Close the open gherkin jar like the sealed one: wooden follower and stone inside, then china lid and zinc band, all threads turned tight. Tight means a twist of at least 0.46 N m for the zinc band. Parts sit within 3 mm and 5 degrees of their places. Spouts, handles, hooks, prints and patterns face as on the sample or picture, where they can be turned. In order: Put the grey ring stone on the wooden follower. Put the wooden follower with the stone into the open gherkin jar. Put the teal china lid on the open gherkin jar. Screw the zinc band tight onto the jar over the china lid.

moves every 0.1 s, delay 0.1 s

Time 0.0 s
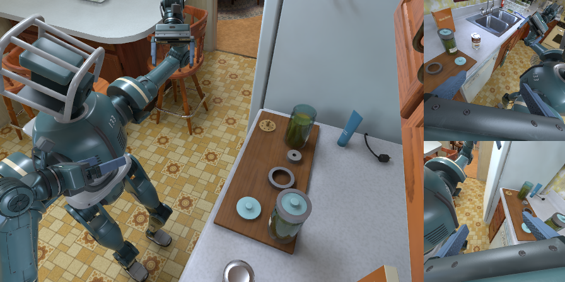C548 R432632351554544572583456465110e389673277 L466615436501555416400500499110e462653514

hold
B501501502
B503505509
B505510518
B507514526
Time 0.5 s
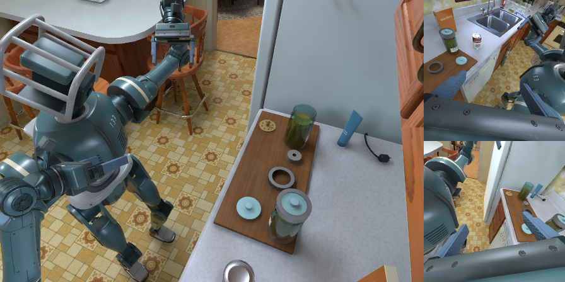C548 R434632352552543573583456466110e391673277 L467615438502555417400500497110e462653515

B509519534
B511523541
B513526548
B515530554
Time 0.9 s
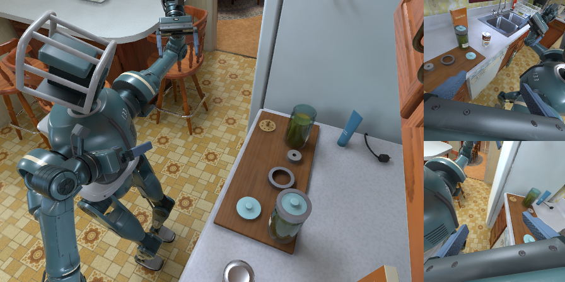C548 R446632362545543578586456474110e411673284 L470615450510555417401500488110e457653527

B516533559
B517535563
B517536566
B517538568
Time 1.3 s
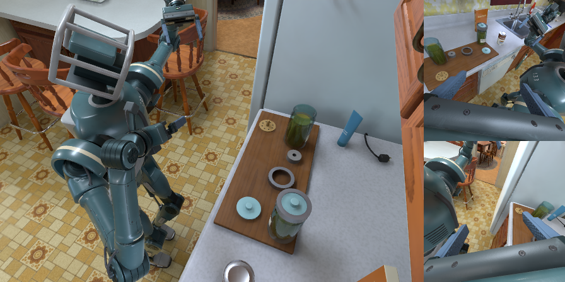C548 R468632386528544585590456492110e445673300 L474615478527555421405500468110e447653548

B517538569
B518538568
B518537567
B517535564
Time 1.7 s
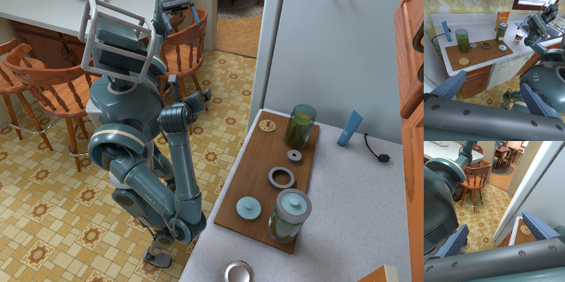C548 R483632412512544589590456509110e480673326 L472615503541555427413500451110e431653569

B515533560
B514531555
B513527550
B512523543
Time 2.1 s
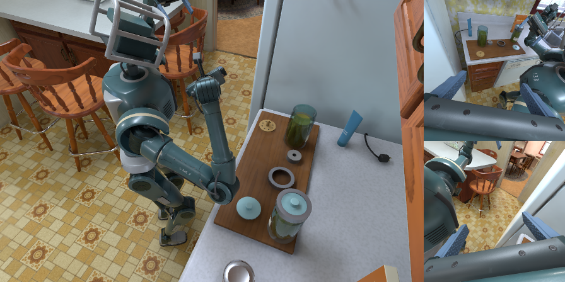C548 R494632443494544590586456527110e506673355 L464615530555555437425500434110e413653585

B510520536
B508516528
B506511520
B503506511
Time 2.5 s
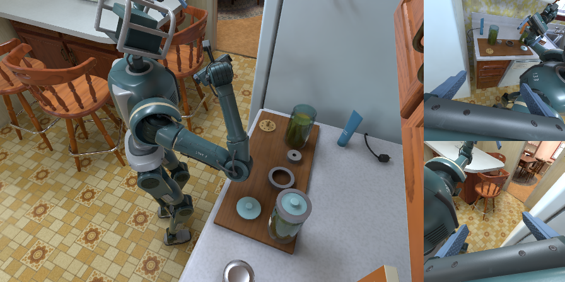C548 R497632460485544589583456536110e519673376 L458615543561555443432499427110e400653593

hold
hold
hold
hold
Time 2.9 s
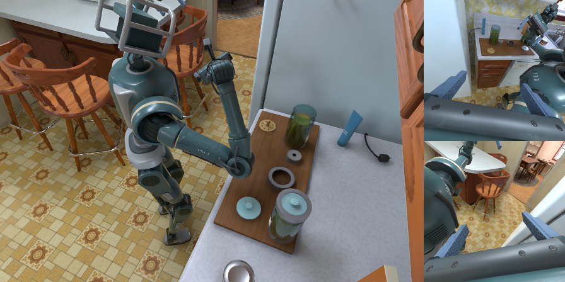C548 R497632461484544588582456537110e521673379 L457615544562555444433500426110e398653594

hold
hold
hold
R503502498499501501500
R508505496497503503500
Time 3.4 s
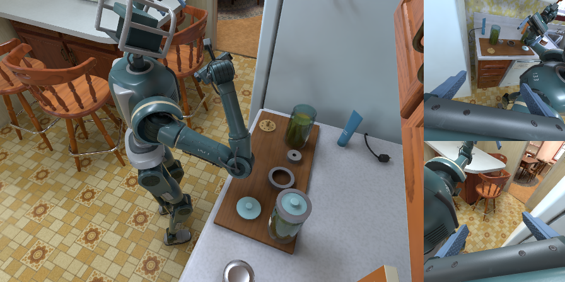C548 R497632461484544588582457537110e521673379 L457615544562555444433500426110e398653594

R514510492494505505500
R520515488492507507500
R524518486491509508500
R526519485490511509500
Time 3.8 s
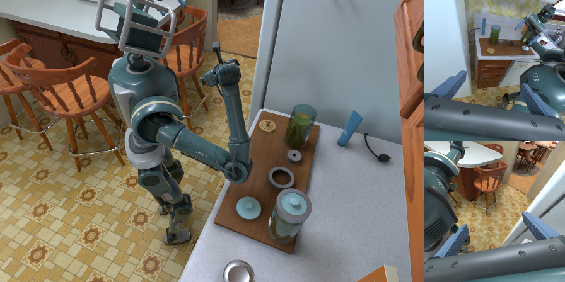C548 R504637457487551585589467533110e519674375 L457615544562555444433500426110e398653594

R527520484490512509500
R527520484490512508500
R526521484490513508500
R526521484490513508495
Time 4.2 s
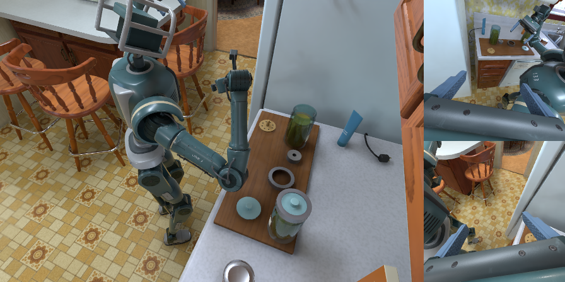C548 R516646450494562578597484520110e514675367 L457615544562555444433500426110e398653594

R526521484491513507500
R526521485492514507500
R526521484492515507500
R526521484492515506491
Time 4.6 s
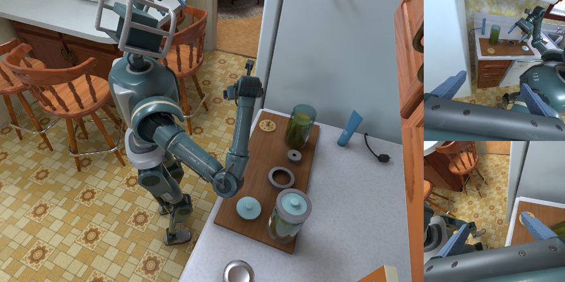C548 R527655443502571570600497501105e510675362 L457615544562555444433500426110e398653594

R526520484492515505500
R527520484493515505500
R526521485493515505500
R526521484493516505491
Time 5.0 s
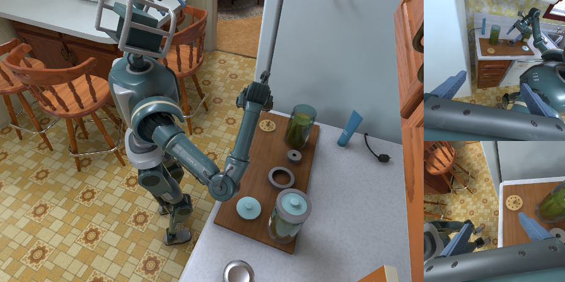C548 R539664436510579560597504478096e507675358 L457615544562555444433500426110e398653594

R526521484494516504500
R526521484495516503500
R526521484495517503500
R526520484495517502500
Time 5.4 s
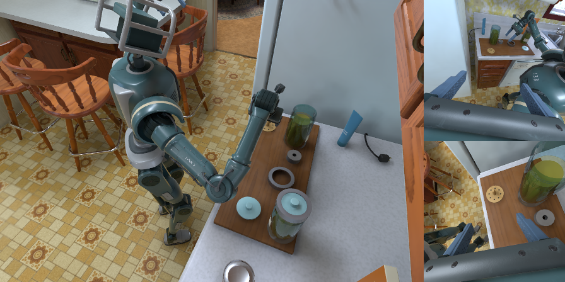C548 R550674429518585549589508454087e505675356 L457615544562555444433500426110e398653594

R526520484495517501500
R526520484496517501487
R526520484496517501500
R526521484496517501500
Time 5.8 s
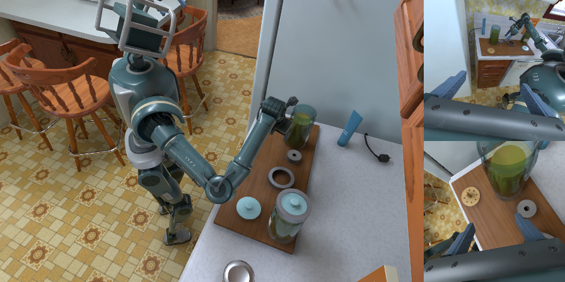C548 R562683421527589537574506433077e504676355 L457615544562555444433500426110e398653594

R526520485497517500500
R525520485498517499500
R521517486498515499500
R517513489498512498500
